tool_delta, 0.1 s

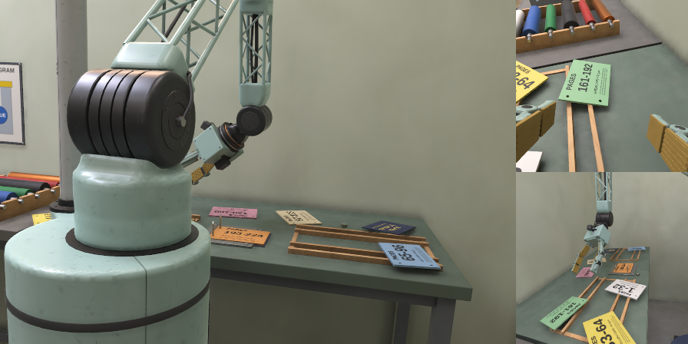R -253 267 1265, -73 63 27, 48 18 86, 127. Base. Camera 369, 1 17 99, 100 -5 0

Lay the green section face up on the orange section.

R500499500 B459540500
